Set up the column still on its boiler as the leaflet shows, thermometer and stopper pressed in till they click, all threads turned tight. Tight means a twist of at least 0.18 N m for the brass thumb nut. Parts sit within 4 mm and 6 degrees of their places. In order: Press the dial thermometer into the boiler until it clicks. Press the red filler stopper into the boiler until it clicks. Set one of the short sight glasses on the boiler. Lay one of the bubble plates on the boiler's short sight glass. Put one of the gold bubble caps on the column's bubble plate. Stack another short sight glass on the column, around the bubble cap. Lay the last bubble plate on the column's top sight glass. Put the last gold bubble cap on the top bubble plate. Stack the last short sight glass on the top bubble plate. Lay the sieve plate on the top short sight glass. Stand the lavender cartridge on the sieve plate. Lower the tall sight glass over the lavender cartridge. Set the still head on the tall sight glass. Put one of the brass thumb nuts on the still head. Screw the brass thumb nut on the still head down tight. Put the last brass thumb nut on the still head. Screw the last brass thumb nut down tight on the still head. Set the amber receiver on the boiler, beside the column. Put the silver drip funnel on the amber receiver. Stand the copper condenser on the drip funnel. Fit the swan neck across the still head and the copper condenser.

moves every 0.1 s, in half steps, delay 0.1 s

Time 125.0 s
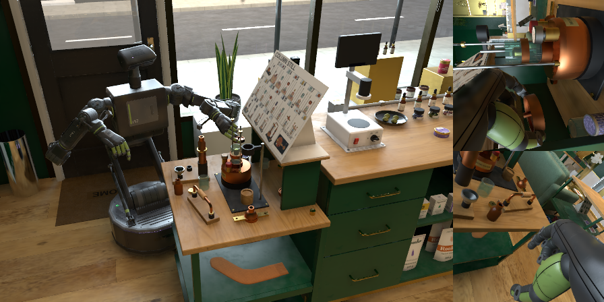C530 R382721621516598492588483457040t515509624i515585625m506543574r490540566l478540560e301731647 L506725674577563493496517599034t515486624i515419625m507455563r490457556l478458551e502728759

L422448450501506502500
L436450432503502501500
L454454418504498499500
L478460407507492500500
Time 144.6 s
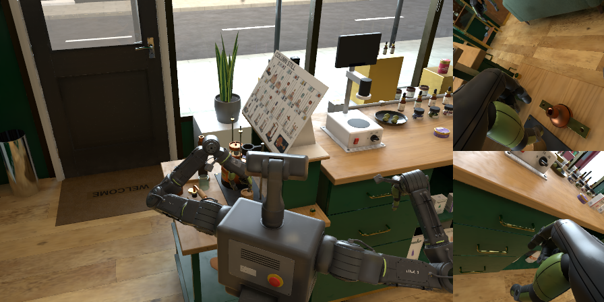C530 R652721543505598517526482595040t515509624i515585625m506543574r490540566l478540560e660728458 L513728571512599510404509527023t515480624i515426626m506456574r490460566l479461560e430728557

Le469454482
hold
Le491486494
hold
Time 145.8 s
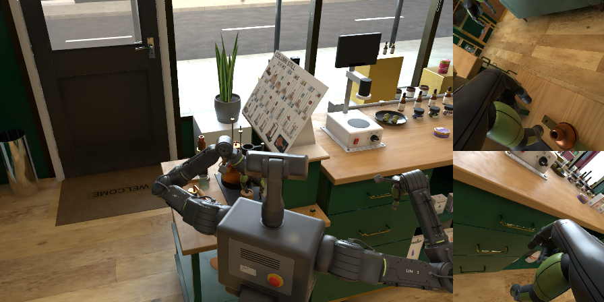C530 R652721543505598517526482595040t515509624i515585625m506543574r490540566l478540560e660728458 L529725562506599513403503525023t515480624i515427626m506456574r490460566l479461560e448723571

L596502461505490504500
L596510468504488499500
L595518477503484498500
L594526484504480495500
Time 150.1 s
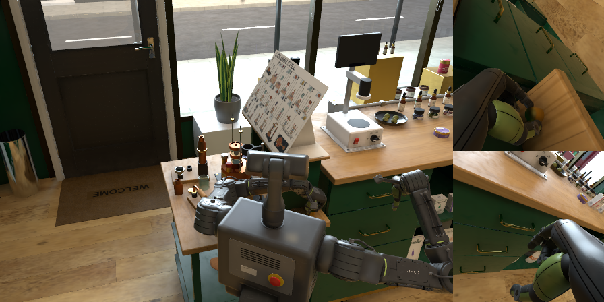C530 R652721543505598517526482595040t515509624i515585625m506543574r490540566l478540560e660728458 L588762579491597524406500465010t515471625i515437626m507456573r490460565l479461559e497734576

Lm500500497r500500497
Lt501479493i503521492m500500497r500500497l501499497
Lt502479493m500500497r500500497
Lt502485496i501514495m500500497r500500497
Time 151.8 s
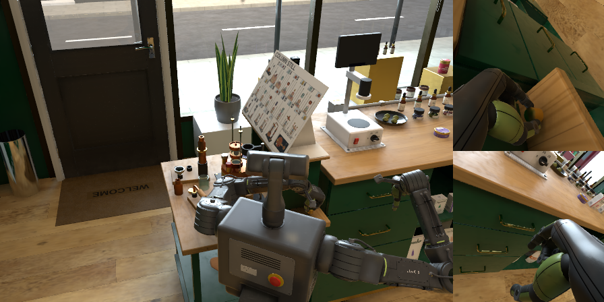C530 R652721543505598517526482595040t515509624i515585625m506543574r490540566l478540560e660728458 L583757576489596525407498464009t515471624i515438626m507455563r490458556l478458551e495732577

L422460460502500511500t503476492i504523491r500499500e465476513
L412458464499500510500t503472489i505527488e458472513
L409456473495500508500t504468486i506531485
L413454480493502507500t505464484i507535482
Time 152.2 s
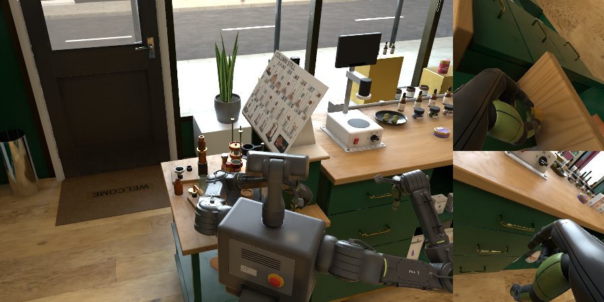C530 R652721543505598517526482595040t515509624i515585625m506543574r490540566l478540560e660728458 L567749569483595526407493464008t515470624i516438626m507455563r490458556l478458551e489728579

L414452489492504505500t505461481i507538478e429452508
L416450495492504503500t506458478i509541475e417446504
L415446501492504503500
L418444503491506501500t504469482i506528482
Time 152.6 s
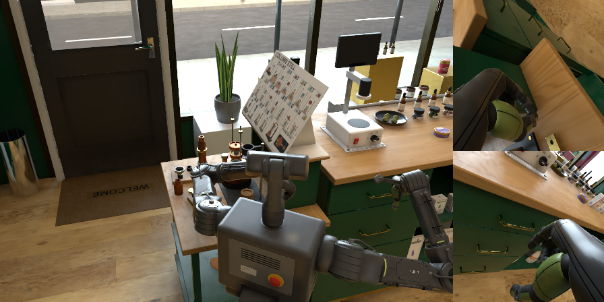C530 R652721543505598517526482595040t515509624i515585625m506543574r490540566l478540560e660728458 L547737567482596521406489468000t515459621i518451621m507455563r490457556l478458551e470718580

L426446507493506500500
L434448509t501503503i499493504m499502511r500502510l501503509
L461466506497502499500t502501504i499495504
Lt501500503
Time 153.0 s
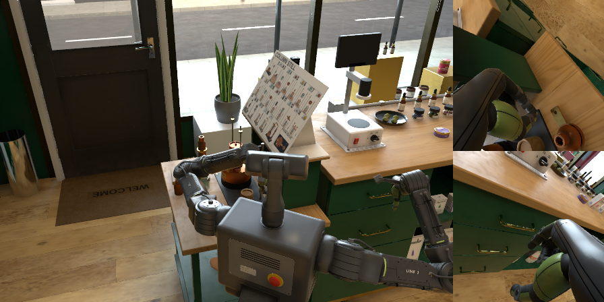C530 R652721543505598517526482595040t515509624i515585625m506543574r490540566l478540560e660728458 L534728568483597518405489471000t514460624i517447625m506457571r490460564l479461557e457714577

Lt501496501i500502501l500500502
L500498500500500500500t502487495i502512495r500500499
Lt504471486i506529485m501500497r500500497l500500498
Lt504470485i506529484l501500497
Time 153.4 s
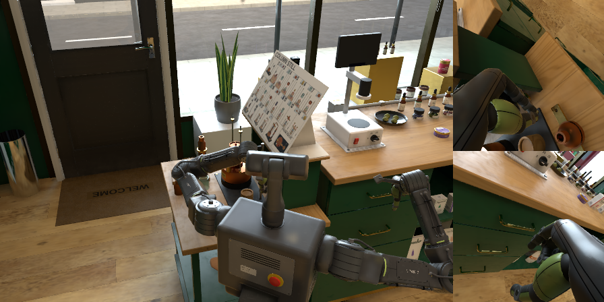C530 R652721543505598517526482595040t515509624i515585625m506543574r490540566l478540560e660728458 L535727568483597518405489471000t515457624i517448625m506457573r490459565l479461559e457714577

Lt503480491i504520491m500500497r500500497l501499497
Lt502490496i502510496m500500497r500500497l501499497e492488498
Lt502498499i501502499m500500497r500500497e480468494
Lt501499499m500500497r500500497l500500498e471456492
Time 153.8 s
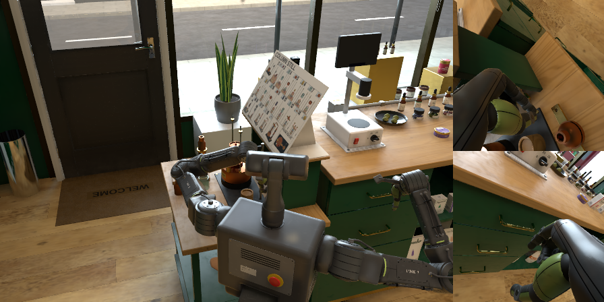C530 R652721543505598517526483595040t515509624i515585625m506543574r490540566l478540560e660728458 L535728568483597518405489471000t514457624i517448625m506457569r490459561l479460555e455711576

Li501502499m500500497l500500498e471452488
L498500497m500499498r500499499l500499499e475456488
Lm500499500e475458488
Lr500499501l500500501e480460487
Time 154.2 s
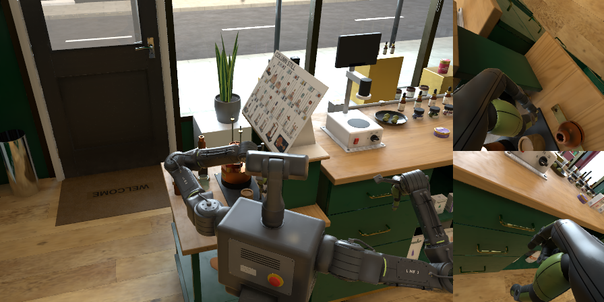C530 R652721543505598517526482595040t515509624i515585625m506543574r490540566l478540560e660728458 L534728568483597518405489471000t514458624i518447625m506456566r490459559l479460554e451703574

hold
Lm500500501e492488495
Lt501497499
hold
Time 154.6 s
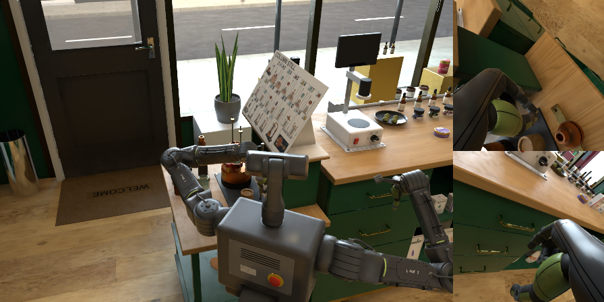C530 R652721543505598517526482595040t515509624i515585625m506543574r490540566l478540560e660728458 L534728568483597518405489471000t514458624i518447625m506456567r490458560l478460555e448697572

hold
L498508508497490499500
L498518516493480497500
L499524520491472497500
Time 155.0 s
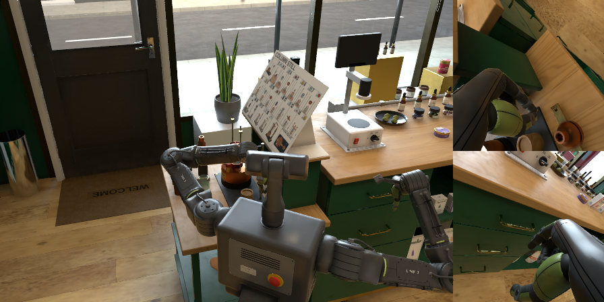C530 R652721543505598517526482595040t515509624i515585625m506543574r490540566l478540560e660728458 L534730570483597514407489464000t514458623i518447625m506456568r490458560l478460555e448698572

L498524523490470495500
L501524523490466492500
L501522521492464491500
L503518519495464492500t500500499i500501500m500501502r500501502l500500501
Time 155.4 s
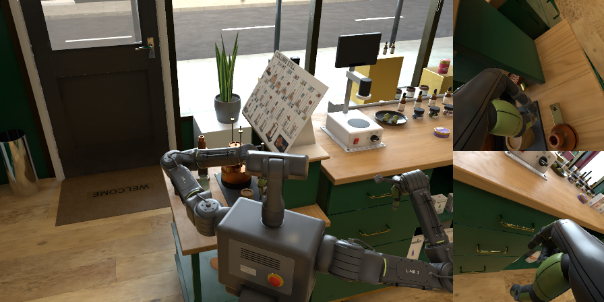C530 R652721543505598517526482595040t515509624i515585625m506543574r490540566l478540560e660728458 L535735574486599503418490443000t514458623i518447625m506456568r490458560l478460555e448701573

L505516518496466491500t500507500i499494501m500501505r500502503l500501503
L508516519500466488500t500511501i499490501m500500506r500501505l500501504
L510514520502466489500i498491500r500500504l501501504
L510514520504466488500t500510501i498491500r500500502l501500502
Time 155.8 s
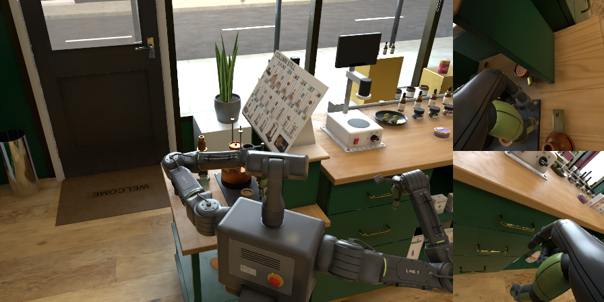C530 R652721543505598517526482595040t515509624i515585625m506543574r490540566l478540560e660728458 L537739578493600499435495424005t514467624i516439626m506456573r490460565l478461559e449703574

L514512522506466487500t501505500i499495500m500500501r500500501
L517514522509470485500t500508500i499491500
L520514523514476484500t500504500i499496500
L519512521515484486500t500507500i499492500e513510506
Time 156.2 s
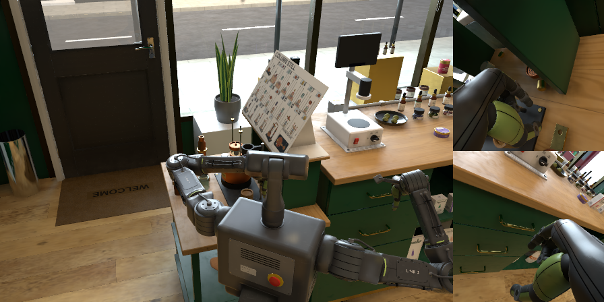C530 R652721543505598517526482595040t515509624i515585625m506543574r490540566l478540560e660728458 L541742584504600505453506412017t514475624i515430626m506456574r490460566l479461559e452706575

L518510517512490490500i500495500e509506506
L511504510507496493500
hold
L497498499
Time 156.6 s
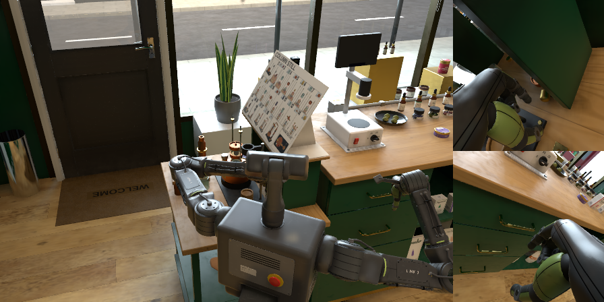C530 R652721543505598517526482595040t515509624i515585625m506543574r490540566l478540560e660728458 L544744587509599511458514410024t515480624i515425626m506456574r490460566l479461559e454707576

hold
Li500501499
hold
L507502510503500498500
L521508529510502493500
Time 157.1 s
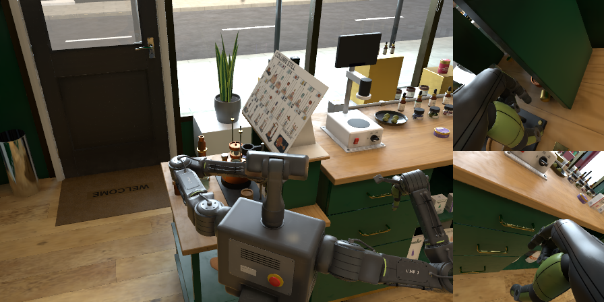C530 R652721543505598517526482595040t515509624i515585625m506543574r490540566l478540560e660728458 L544744587509599511458514410024t515480624i515427625m506456574r490460566l479461559e454708576

L531514540515506493500
L529516541515512493500
L524520537512518497500
L517526530507522500500
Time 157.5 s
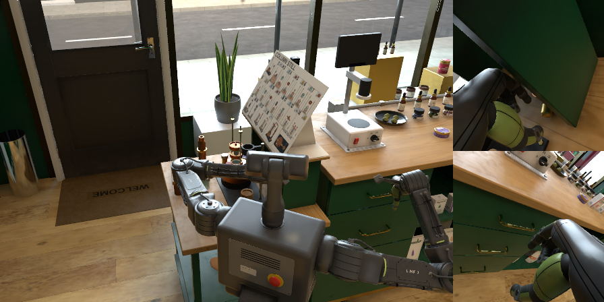C530 R652721543505598517526482595040t515509624i515585625m506543574r490540566l478540560e660728458 L550747594514597519454523414024t515480624i515426625m506456574r490460566l479461559e455711576

L511528521504522502500
L507528515501516504500
L503522508501510504500
L501510502
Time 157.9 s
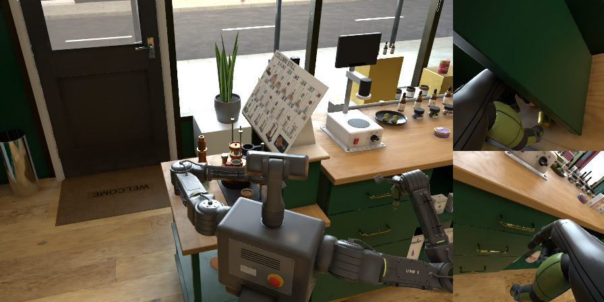C530 R652721543505598517526482595040t515509624i515585625m506543574r490540566l478540560e660728458 L553753600514597520442524422024t515480624i515426625m506456574r490460566l479461559e454714576

L500500500500502500500
hold
hold
L499516503498504504500e498496501
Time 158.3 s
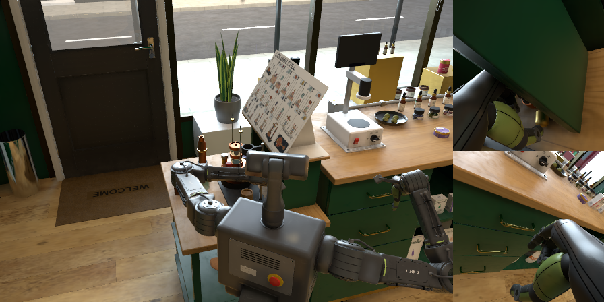C530 R652721543505598517526482595040t515509624i515585625m506543574r490540566l478540560e660728458 L553754600514597519440524424024t515480624i515426625m506456574r490460566l479461559e454714576

L499534506495510508500
L500538507495510508500
L501530504496508505500
L500516500498504504500
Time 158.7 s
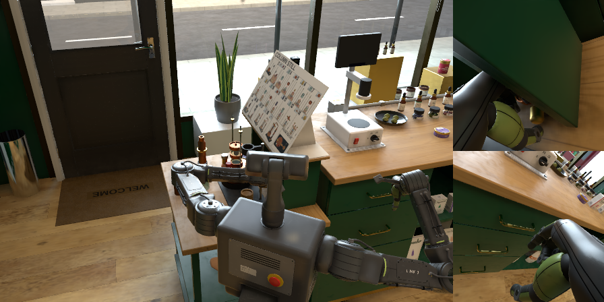C530 R652721543505598517526482595040t515509624i515585625m506543574r490540566l478540560e660728458 L553761601510598516434519427024t515480624i515426625m506456574r490460566l479461559e455715576

hold
hold
Lt501496500i500504500
hold
Lt501496500
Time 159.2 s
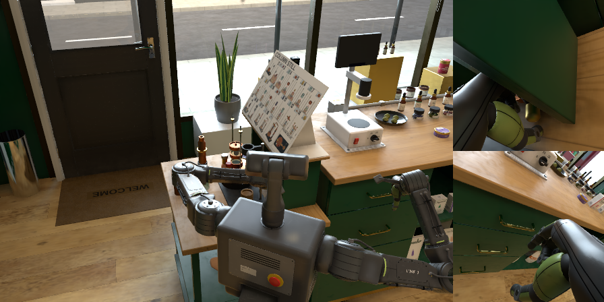C530 R652721543505598517526482595040t515509624i515585625m506543574r490540566l478540560e660728458 L553763601509598515433517428021t515478624i515428625m506456574r490460566l479461559e455715576

Lt500496500i500504500
Li500504500
Lt500497500i500504500
Lt500496500i500504500
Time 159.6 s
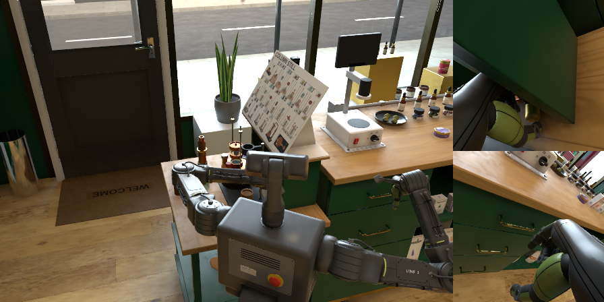C530 R652721543505598517526482595040t515509624i515585625m506543574r490540566l478540560e660728458 L553763601509598515433517428014t515474624i515433625m506456574r490460566l479461559e455715576

Li500504500
Lt500496500i500504500
Lt500496500i500504500
Lt500499500i500501500
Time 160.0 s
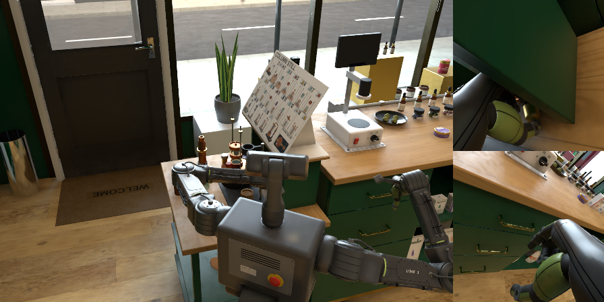C530 R652721543505598517526482595040t515509624i515585625m506543574r490540566l478540560e660728458 L553763601509598515433517428010t515471624i515436625m506456574r490460566l479461559e455715576

Lt500495498i500505498m500500499r500500499
Lt501490497i502510497m500500497r500500497l500500498
Lt501488496i502512496
Lm500500497r500500497l501500497
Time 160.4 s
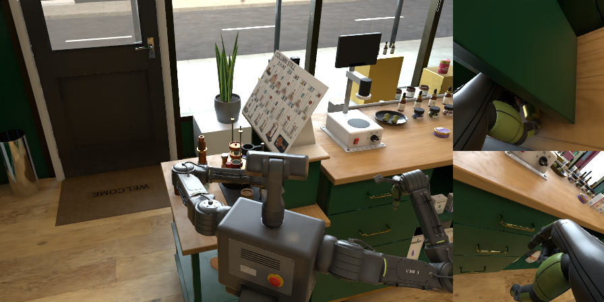C530 R652721543505598517526482595040t515509624i515585625m506543574r490540566l478540560e660728458 L553763601509598515433517428008t515470624i516438625m506456573r490460564l479461558e455715576

Lt501488497m500500497r500500497
Lm500500497r500500497l501499497
Lm500500497r500500497
hold
L496496498m500500497r500499497l500500498
L490484488500494500500
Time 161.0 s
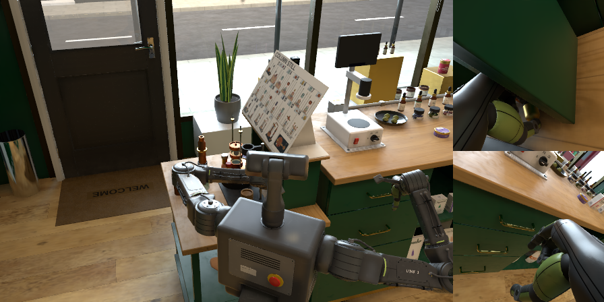C530 R652721543505598517526482595040t515509624i515585625m506543574r490540566l478540560e660728458 L553763601509598515433517428007t515469624i516438625m507456568r491460559l479460554e455715576

L482472476500486500500
L477470468497480499500m500500497r499499498l500499499
L472476464496478501500
L469478463497478502500
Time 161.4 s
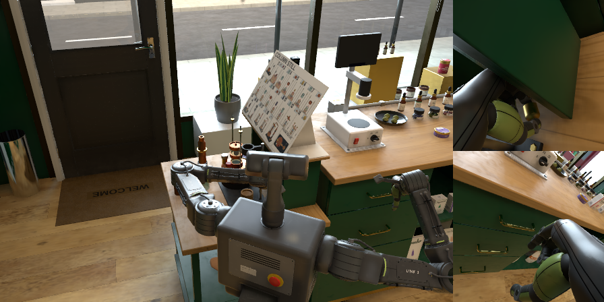C530 R652721543505598517526482595040t515509624i515585625m506543574r490540566l478540560e660728458 L549758596508599515442516420007t515469624i516438625m507456564r490459557l479460552e454714575

L469480463495476503500m500499499r500498499l500499499
L469482463492476505500e508480505
L469482460488474508500
L476484456482472509500
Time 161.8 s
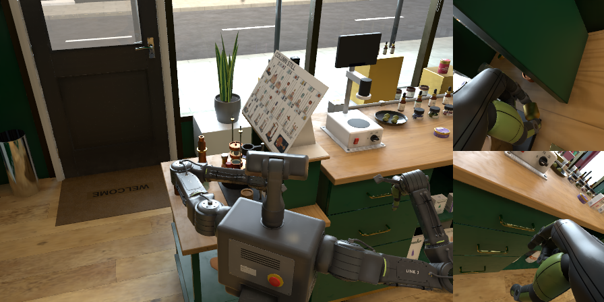C530 R652721543505598517526483595040t515509624i515585625m506543574r490540566l478540560e660728458 L542754588503599511457511411008t515469624i516438625m507455563r490457556l478458551e455710576

L487488451479474511500
L509500437476480511500
L529514427479484509500
L543526441493490500500
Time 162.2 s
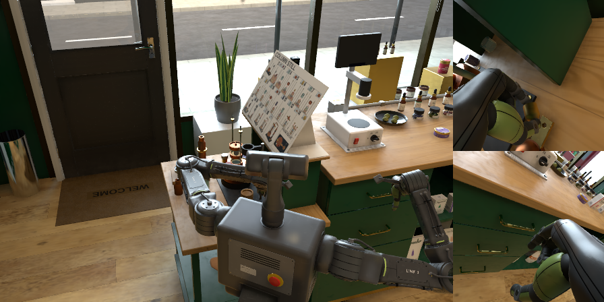C530 R652721543505598517526482595040t515509624i515585625m506543574r490540566l478540560e660728458 L542753575496600496472495404008t515469624i516438625m507455563r490457556l478458551e467710580

L548532467506496494500
L533532485509500492500
L518526498508500495500
L506514501505500497500
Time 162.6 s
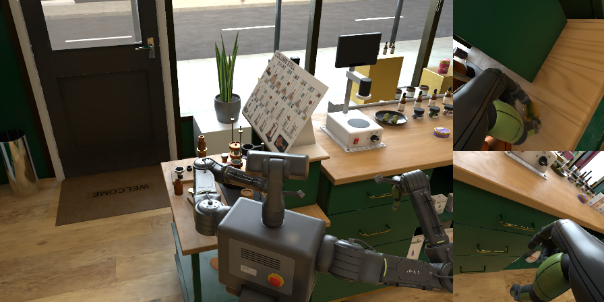C530 R652721543505598517526483595040t515509624i515585625m506543574r490540566l478540560e660728458 L550759569499600498475497403008t515469624i516438625m507455563r490457556l478458551e476714581

hold
hold
hold
L499500498
L499504498
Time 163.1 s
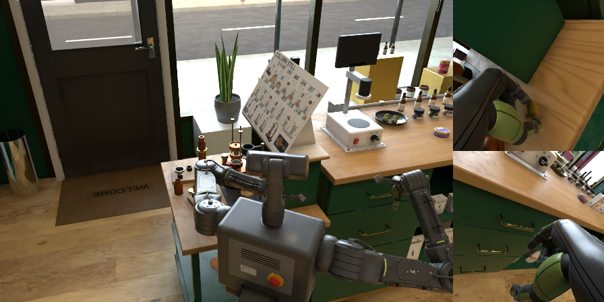C530 R652721543505598517526482595040t515509624i515585625m506543574r490540566l478540560e660728458 L551761569500600500475500403008t515469624i516438625m507455563r490457556l478458551e477715581

L497506499
L498506501e500496500
L498504501
L499504498
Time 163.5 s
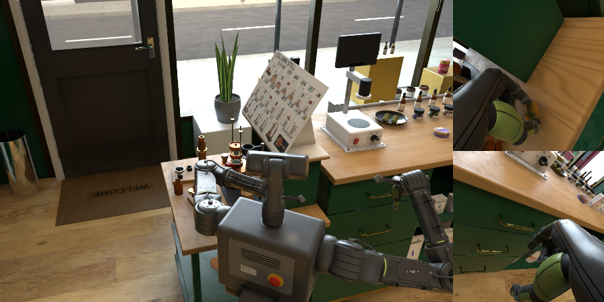C530 R652721543505598517526482595040t515509624i515585625m506543574r490540566l478540560e660728458 L551763569500600500475500403008t515469624i516438625m507455563r490457556l478458551e477715581

L499504498
L497498499
hold
hold
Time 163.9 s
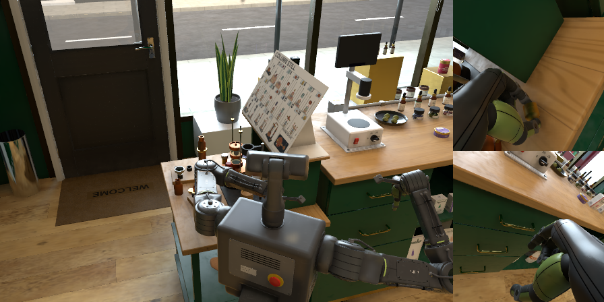C530 R652721543505598517526482595040t515509624i515585625m506543574r490540566l478540560e660728458 L551763569500600500475500403008t515469624i516438625m507455563r490457556l478458551e477715581

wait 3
Lt501491498i501508498
L499498498t500497499i500503499
Lt500501500i500499500
Lt500503500i500497500
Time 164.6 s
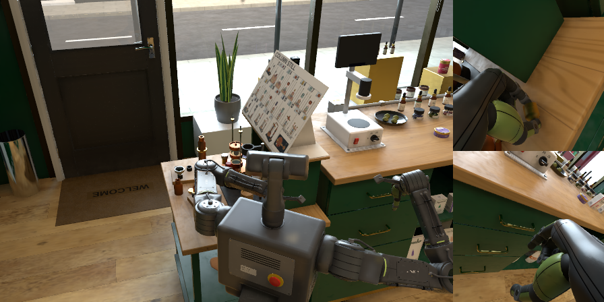C530 R652721543505598517526482595040t515509624i515585625m506543574r490540566l478540560e660728458 L551763569500600500475500403009t515470624i515437625m507455563r490457556l478458551e477715581

Lt500505500i500495500
Lt500511500i500489500m500502503r500502504l500502504
Lt500509500m500502507l500501503
Lt500505500i500494500m500501509r500502507l501502506
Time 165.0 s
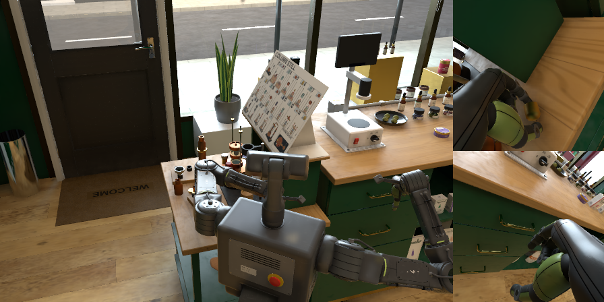C530 R652721543505598517526482595040t515509624i515585625m506543574r490540566l478540560e660728458 L551763569500600500475500403020t515478624i515429625m507456564r490458558l478460553e477715581

Lr500500504
Lm499499504r500500504l500500503
Lm499500502l500500502
Lm500500502r500500502l500500502
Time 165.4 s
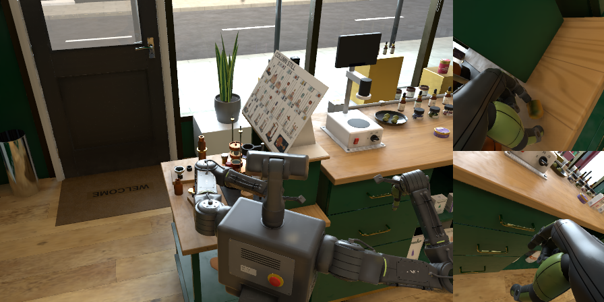C530 R652721543505598517526482595040t515509624i515585625m506543574r490540566l478540560e660728458 L551763569500600500475500403024t515480624i516426625m506456573r490459564l478460558e477715581

Lr500500502
Lm500500501
Lr500501501
L497496499t500501500i499499500
L501480497500502500500
L504458495500506500500
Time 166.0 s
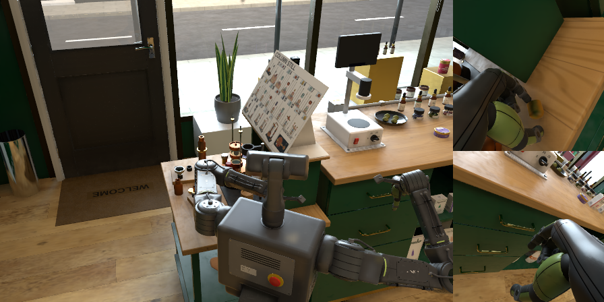C530 R652721543505598517526482595040t515509624i515585625m506543574r490540566l478540560e660728458 L551761569500600500475500403025t515481624i515425625m506457574r490460566l478461559e477714581

L508440490498512501500e507454503
L509432485495516503500t500499500e506432501
L510440482493522507500t501495500i501504500m500500499r500500499l500500499e504440499
L507458486493528512500t500499500i500502500m500499500r499500500l501500500
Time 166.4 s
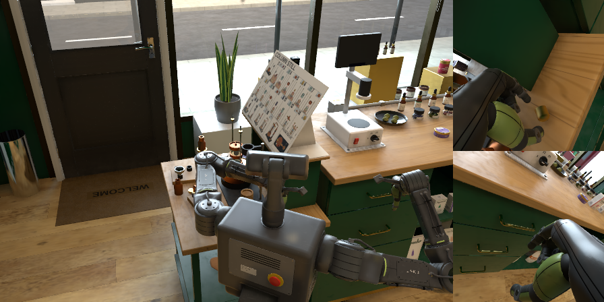C530 R652721543505598517526482595040t515509624i515585625m506543574r490540566l478540560e659727458 L553748566497600497464496407024t515480624i515426625m506457574r490460566l478461559e478703581

L501488494497530514500t500496500i500503500m500500499
L493510504500528512500t500501500i500500501m500500501r500500501l500500501
L484520508504526507500
L477522508509524499500
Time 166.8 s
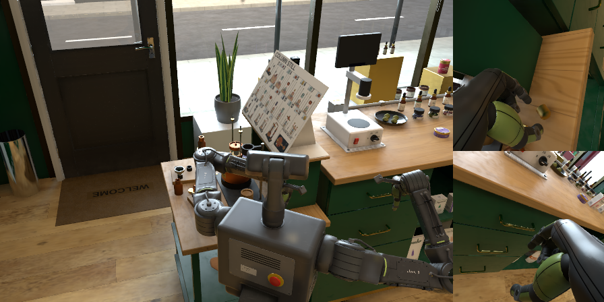C530 R652721543505598517526482595040t515509624i515585625m506543574r490540566l478540560e660728458 L552749566488599499445492417022t515479624i515427626m506457574r490460566l478461560e475703581

L473518503512518492500
L476512499510512493500
L484504498507506496500
hold
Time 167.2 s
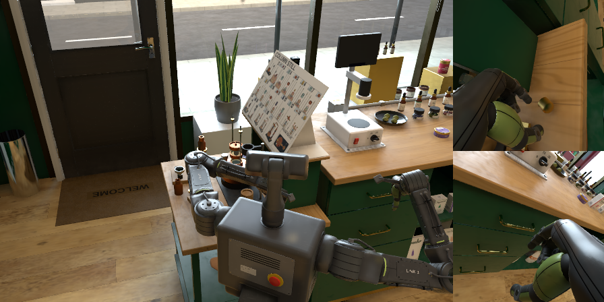C530 R652721543505598517526482595040t515509624i515585625m506543574r490540566l478540560e660728458 L548752567492599507437500422022t515479624i515427626m506457574r490460566l478461560e468705580

hold
hold
L499500498
R497492499
R497486499e500490500 Le499492498
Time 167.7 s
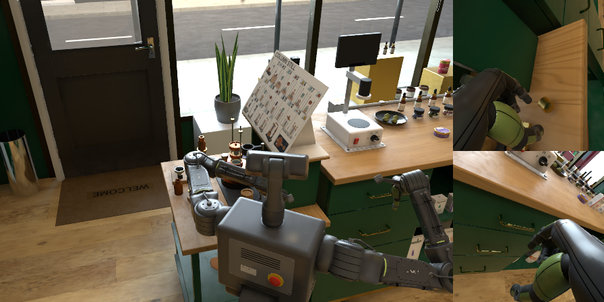C530 R652721543505598517526482595040t515509624i515585625m506543574r490540566l478540560e660728458 L548752567492599507437500422022t515479624i515427626m506457574r490460566l478461560e468706580

R497482499e499484498 Le497490499
R499478498e501478497 Le497490499
R497474499e500476500 Le498492501
R497468499e500472500 Le498490501
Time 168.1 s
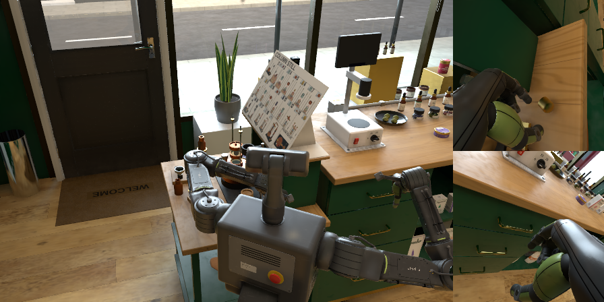C530 R652717543505598517526483595040t515509624i515585625m506543574r490540566l478540560e660723458 L548752567492599507437500422022t515479624i515427626m506457574r490460566l478461560e467703580

R497464499e499466498 Le497486499
R499462498e499464498 Le499486498
R499458498e500460500 Le499482498
R497458499e502458499 Le499482498
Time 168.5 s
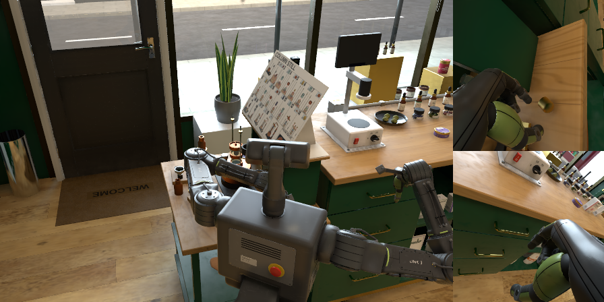C530 R652709543505598517526482595040t515509624i515585625m506543574r490540566l478540560e659715458 L548752567492599507437500422022t515479624i515427626m506457574r490460566l478461560e467700580

R497456499e500456500 Le499482498
R497454499e500456500 L499498498499500498500e498482497
R499452498e500456500 Le498482497
R499454498e500456500 Le499482496
